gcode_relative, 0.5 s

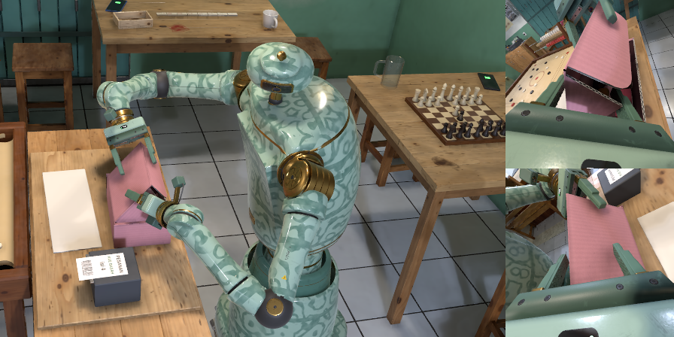R 496 -48 176, -21 77 -61, 94 -1 -34, 80. L 498 59 137, 34 -88 -32, -78 -7 -63, 79. Base. Camera 757 1460 1248, -30 -77 -57, -95 29 12

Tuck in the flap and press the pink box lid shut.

T1 G91 G1 X-9.7 Y0.3 Z-21.4 A-0.4 B-10.9 C0.3 S79.4
T2 G91 G1 X1.4 Y57.4 Z28.5 A1.2 B12.7 C1.1 S78.6
